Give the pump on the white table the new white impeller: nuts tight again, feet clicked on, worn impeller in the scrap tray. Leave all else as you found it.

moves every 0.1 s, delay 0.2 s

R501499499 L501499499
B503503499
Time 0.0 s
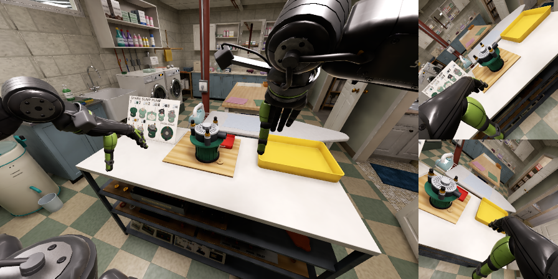C533 R535544326500600500547500589096t515488623i521606624m504606625r487607622l472604602e586506259 L439566335500600501453501411096t515512623i521394624m504394625r487393622l472396602e377539260

B511510496
B521520491
B530528488
B538535485
B542539483
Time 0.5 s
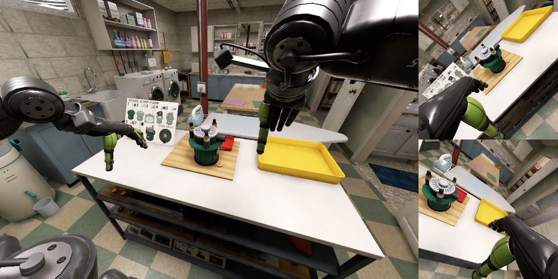C533 R535543327500600501547499589096t515488623i521606624m504606625r487607622l472604602e586506261 L439565336500600501454501411096t515512623i521394624m504394625r487393622l472396602e377539260

B543540483
B541538484
B537534485
B530528487
B521520491
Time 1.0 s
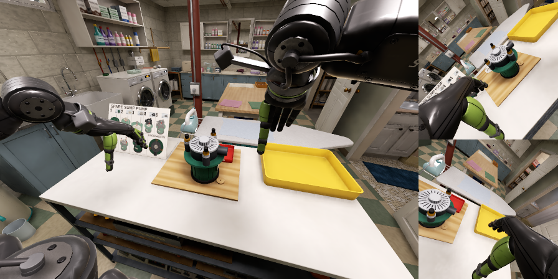C533 R535544326500600500547500588096t515488623i521606624m504606625r487607622l472604602e587506256 L439567335500600500454500411096t515512623i521394624m504394625r487393622l472396602e378539256

B511510496
hold
hold
hold
hold
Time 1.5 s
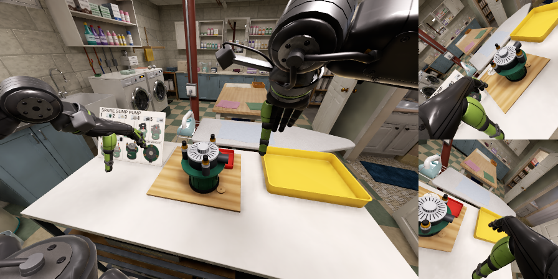C533 R536544325500600500546500589096t515488623i521606624m504606625r487607622l472604602e588506257 L440566334500600500453500411096t515512623i521394624m504394625r487393622l472396602e378539258

hold
hold
hold
hold
hold
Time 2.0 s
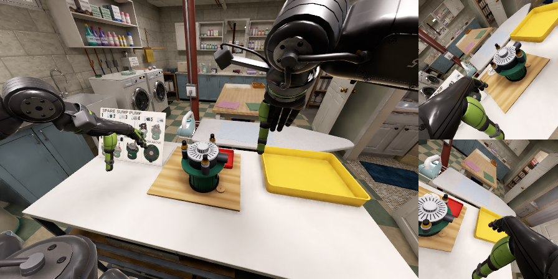C533 R535544326500600500547500589096t515488623i521606624m504606625r487607622l472604602e586506259 L439566335500600500453501412096t515512623i521394624m504394625r487393622l472396602e377539260

hold
hold
Li501500500r500511501l500502501
Li502500500m501500500r500542494l502524507
Li502500500m502500500r502563467l506554496
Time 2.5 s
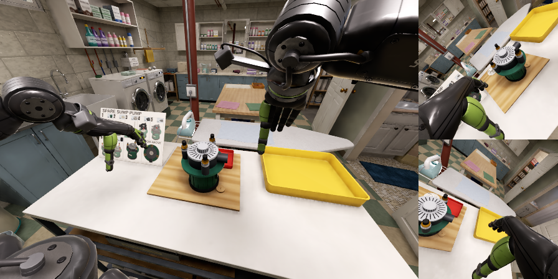C533 R535544326500600500547500589096t515488623i521606624m504606625r487607622l472604602e586506259 L439566335500600501453501412096t515512623i521394624m504394625r487394622l472396602e377539261

Lr503550448l507561468
Ll505538455
Ll501511465
Ll500500486
Lt500499500i500501500m500501500r500499495l500498494
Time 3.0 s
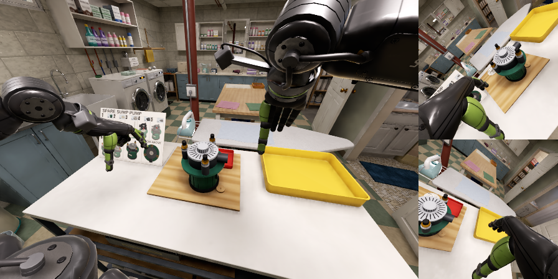C533 R535544326500600500547500589096t515488623i521606624m504606625r487607622l472604602e586506259 L439566335500600501454501411096t515512623i523394624m506394625r490460574l479463576e377539261

R504499499 L501499500t500488501i500515501m500512500
R510497499 L503498501
R522496499 L506496504t500486501i501513500m500512500r500500499
R536494499500501500500 L508495506t500488500i501511500m500512500
R546494499 L512495510500499500500t500487500i500512500m500512500
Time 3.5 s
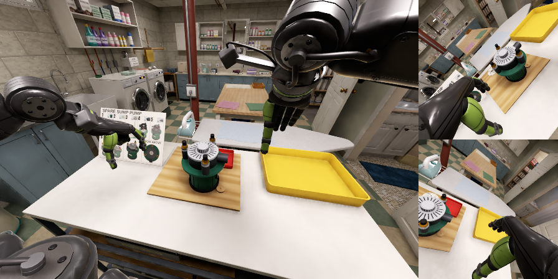C533 R538543326500600500546500589096t515488623i521606624m504606625r487607622l472604602e588506259 L440566336500600501454501411079t515501624i523409625m506405625r490460566l478461560e377539261

R552494499 L514495513t500488500i500512500m500512500
R555496499500501500500 L517495516t500489500i500512500m500512500
R555498499 L519495519500499501500t500490500i500505500m500512500
R554500499 L520495521t500492500i500505500m500505500
R554502499500501500500 L522496521t500497500m500504500
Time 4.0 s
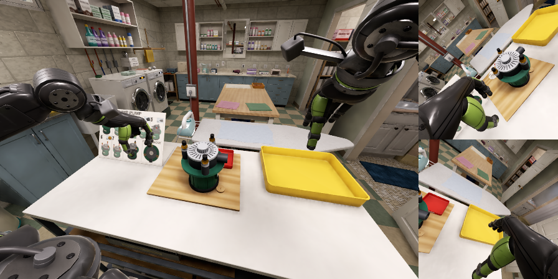C533 R562541326500600500548500588096t515488623i521606624m504606625r487607622l472604602e602511250 L446564342501600500454501411046t515484624i524425625m506422625r490460566l478461560e378539274

R549504499 L521498518501499501500t500501500i500501500m500501500
R540504499 L516499515t501489498i499506499m500508498r500500499l500500499e528555560
R534505499 L512500513500499500500t500498500i500501500m500501500r499500500e528540543
R534506497e510508488 L514499512t501486497i499507499m500506498r500500498l501500498
R543510496500501500500 L518501514501499501500t499504501i500498501m501497501r500500501l501500500
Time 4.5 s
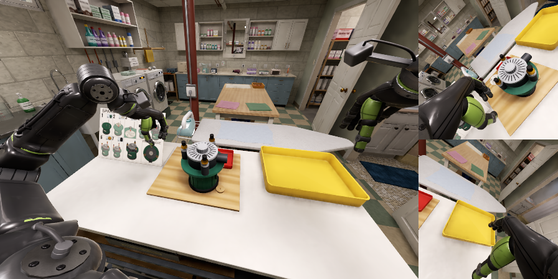C533 R590543326500600500549500587096t515488623i521606624m504606625r487607622l472604602e613519241 L456563354501600500457500410026t516473624i523432625m506432624r490460566l478461559e388558303

R548512498 L521503518r500500501e524508524
R546517499500501500500 L522505520i501496500r500500501e519503518
R537515499 L519506519500499500500t500503500m500499500
R524510499 L516507516
R512505498 L513507513501499500500
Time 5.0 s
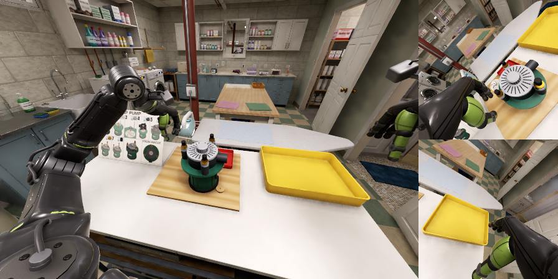C533 R613550326499600499550501587096t515488623i521606624m504606625r487607622l472604602e619525235 L466565364500600500458500409030t515476625i524431625m507430625r490460566l479461559e401565318

R504501498 L509506510
L507504506
R500499498 L505502503
L503501502
hold
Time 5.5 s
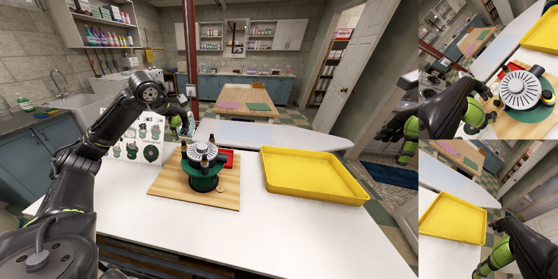C533 R618553326500600500550500587096t515488623i521606624m504606625r487607622l472604602e621528233 L472569370500600500459500409031t515476624i524430625m507430625r490460566l479461559e408568323

hold
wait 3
R500498498 L500498498
L500497497
hold
hold
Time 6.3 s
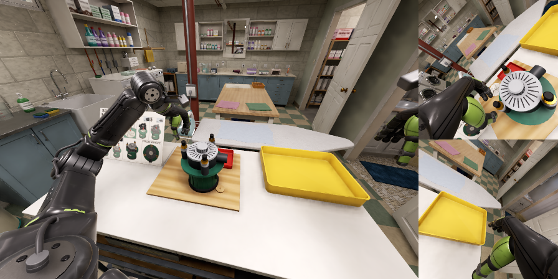C533 R618553326500600500550500587096t515488623i521606624m504606625r487607622l472604602e621528233 L472569371500600500459500409031t515476624i524430625m507430625r490460566l479461559e408568324

L500499499
hold
L501499502500499500500
L502500506
L502506506
L501513504
R499499498 L500518502
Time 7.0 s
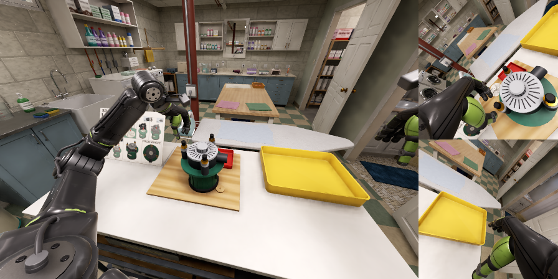C533 R618553326500600500550500587096t515488623i521606624m504606625r487607622l472604602e621528233 L473569372500600500460500408031t515476624i524430625m507430625r490460566l479461559e409568324

L500519499t500497500i500502500m500503500
L500516498t500495500i500504500m500505500
L500511498
L500506499t500496500i500504500m500505500
L500501499t500496500i500504500m500505500
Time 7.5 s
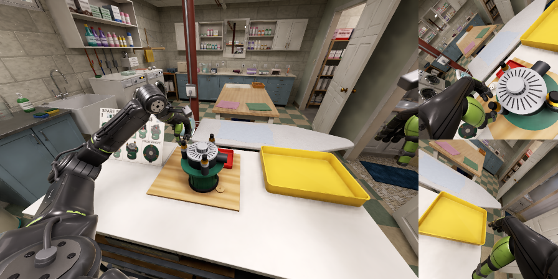C533 R618553325500600500550500587096t515488623i521606624m504606625r487607622l472604602e621528233 L473579374500600500460500408026t515474624i524432625m507433625r490460566l479461559e407571322

Li500504500m500505500
Lt500496500i500504500m500505500
Lt500496500i500504500m500505500
Lt500501500i500504500m500503500
Li500504501m500500499
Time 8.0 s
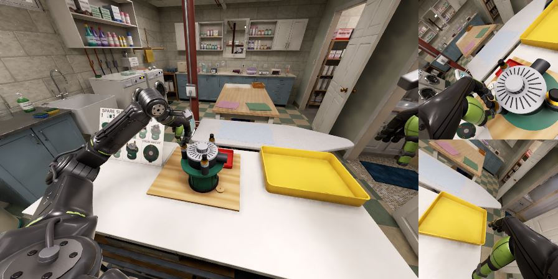C533 R618553325500600500550500587096t515488623i521606624m504606625r487607622l472604602e621528233 L473580374500600500460500408014t515469624i524438625m507440625r490460566l479461559e406572321

Li500505500
Lt501490498i499503499m499505498r500500499
Lt502482495i498506497m499510497r500500497l500500498
L500497498
L500495499t502482494i498508496m500509496r500500497l501500497
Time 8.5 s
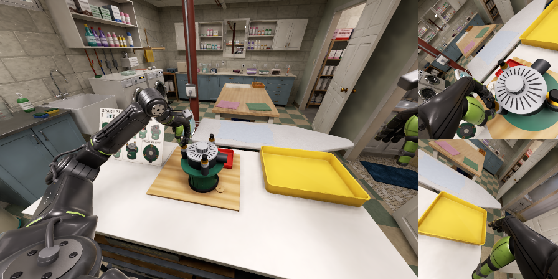C533 R618553325500600500550500587096t515488623i521606624m504606625r487607622l472604602e621528233 L473580374500600500460500408013t515470624i525443626m507441625r490460566l479461559e406572321

L500494499t501481493i498509496m500510495r500500497
L500494499t502479492i498510496m499511494r500500497l501500498
L500495498r500500497l500500498
Lt500483494i498508497m499509496r500500497l500500498
L500497499l500500498
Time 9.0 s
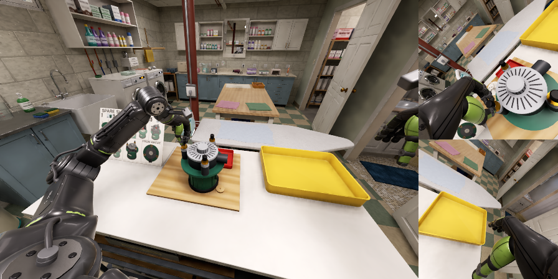C533 R618553325500600500550500587096t515488623i521606624m504606625r487607622l472604602e621528233 L473579374500600500460500408008t516466624i524443625m506443625r490460561l479460555e406572321

Lt500484494r500499497l500499498
L500498499
L500498499
L500495499t500484494r499499499l500499499
L500491498
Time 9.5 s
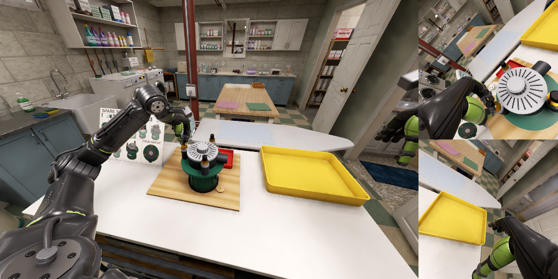C533 R618553325500600500550500587096t515488623i521606624m504606625r487607622l472604602e621528233 L473578374500600500460500408008t516466624i523442625m505443625r490459557l479460552e407571322

L500489498
L500488499t499484494i499508497r500498499
L500492499
hold
hold
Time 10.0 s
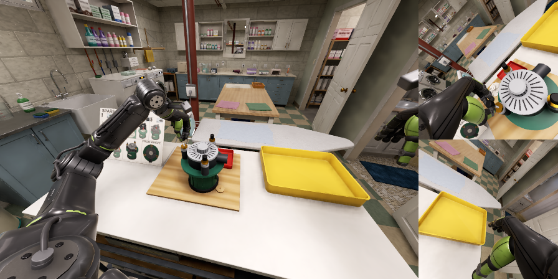C533 R618553325500600500550500587096t515488623i521606624m504606625r487607622l472604602e621528233 L473574374500600500460500408008t515466624i524442625m505443625r490458556l478459551e408570323

L505496497t500484495i498507498m500510495
L511494494t500486495i498506498
L521494490500501500500t500487496i498505498m500509495
L532495487i499505498m500509496
L541499483501501500500t500487496m500508496e526497515
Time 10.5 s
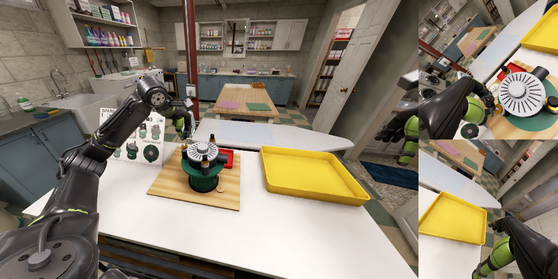C533 R618552325500600500550500587096t515488623i521606624m504606625r487607622l472604602e621528233 L475572373500600500460500408008t514466624i524443625m506443625r490457556l478459551e411570325

L546502481501502500500e526492514
L546505480500502500500e525490513
L546509480500502500500e529495512
L546513481500502500500t500485495m500509495e534504511
L545515482500502499500e537508509
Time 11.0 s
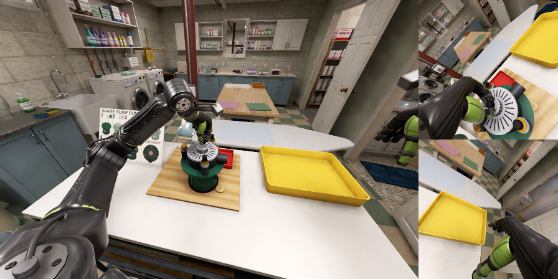C533 R618553325500600500550500587096t515488623i521606624m504606625r487607622l472604602e621528233 L497573364500600500457500410009t514466624i524443625m506443625r490457556l478459551e424567332

L544519482500502500500e536511507
L542521482501502500500e534509505
L540525483501502499500e531511502
L537529484500502499500e530516499
L534533485500502500500e527519497
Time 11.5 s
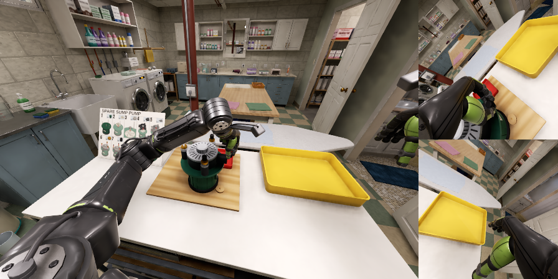C533 R618553325500600500550500587096t515488623i521606624m504606625r487607622l472604602e621528233 L522583355499600500454500411009t514466624i524443625m507442625r490457556l478459551e443571337

L530537487500502500500e522520495
L526542489500502499500e517522493
L522544490500502499500e512522492
L516546492e507522492
L511547494501502499500e503527489
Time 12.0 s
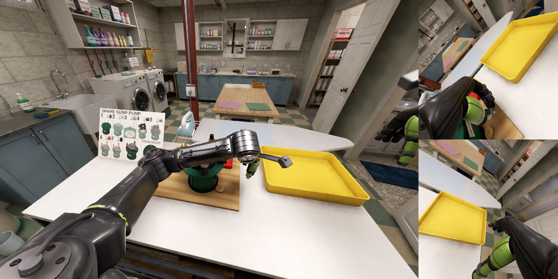C533 R618553325500600500550500587096t515488623i521606624m504606625r487607622l472604602e620528233 L541603348500600500451500413009t514466624i524443625m507442625r490457556l478459551e456581335

L506545496e500528488
L502540498500502500500
L500531499
L499522499
L499514499
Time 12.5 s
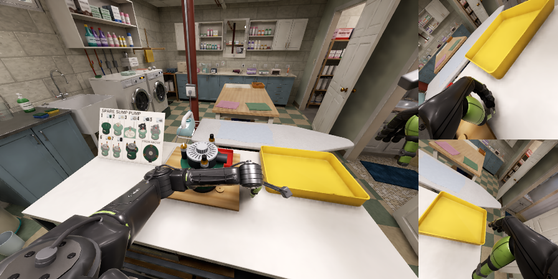C533 R618553325500600500550500587096t515488623i521606624m504606625r487607622l472604602e620528233 L547626345500600500448500414009t514466624i524443625m507442625r490457556l478459551e458594330

L499509500
L499504499t500486496i499504499m499510495
hold
hold
L499499500t500490497i499503499m499508496
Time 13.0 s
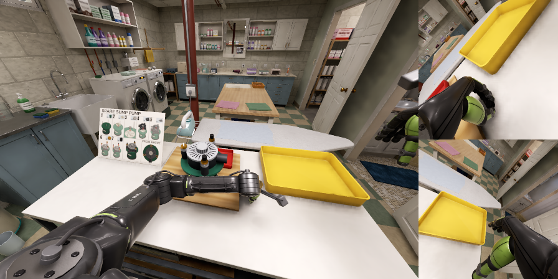C533 R618552325500600500550500587096t515488623i521606624m504606625r487607622l472604602e620528233 L547636345500600500448500415009t514466624i524443625m507442625r490457556l478459551e457597328

Lt500497499i500501500m500503499
Lt500501500i500499500m500499500
Lt500503500i500497500m501497500
Lt500505500i500494500m500495500
L499498499t500510500i500488500m500488500r500502504l500501502
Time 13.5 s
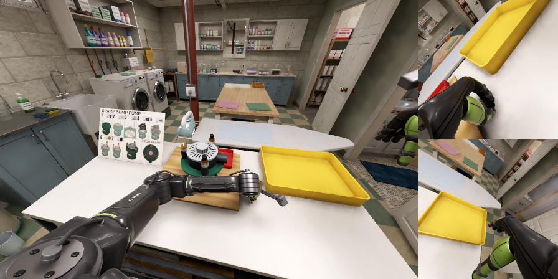C533 R618553325500600500550500587096t515488623i521606624m504606625r487607622l472604602e620528233 L547636345500600500448500415011t514467624i524442625m506442625r490457556l478459551e457597328

L499493499t501511500i500488500m500490500r500501504l500502505
L499487499t501506500m500494500r500502507l500501504
L497476500t501500500i500499500m500499500
L494467500500501500500t500498500r500500503l501500502
L488459501500502500500i500502500r500500502e493480510
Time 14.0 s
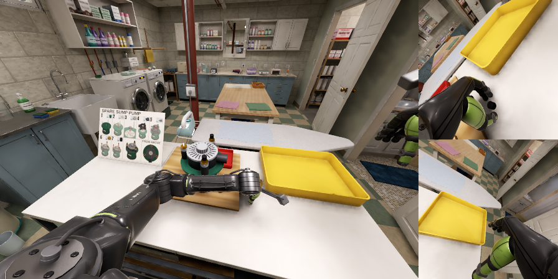C533 R618553325500600500550500587096t515488623i521606624m504606625r487607622l472604602e620528233 L547633345500600500448500415034t515478624i524428625m507430625r490459561l478460555e458596328

L481455502500502500500r500500502l500500502e488478511
L476454502500502500500l500500502e485480509
L473457502500502500500r500500502e482480508
L470458503500502500500
L468460502499502500500l500501501
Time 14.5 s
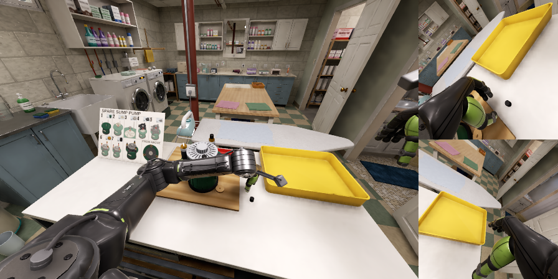C533 R618553325500600500550500587096t515488623i521606624m504606625r487607622l472604602e620528233 L540612346500600500445500417032t515477624i524430625m506430625r490459565l478460558e453587333

L467460502499502500500
L466462503500502501500
L465463503500502501500l501500500
L464465503499502500500
L462467504499502500500
